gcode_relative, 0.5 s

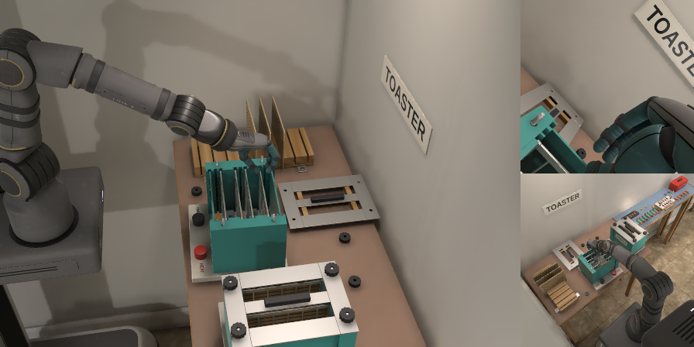R 539 -65 189, 24 -1 -97, 97 -1 24, 9, tips 13 29 103, 17 51 105, 3 50 105. Base. Camera 367 -1020 1009, 13 75 -65, 99 -17 0

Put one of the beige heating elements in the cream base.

G91 G1 X8.5 Y134.1 Z-14.9 A0.6 B1.6 C0.2 S15.8
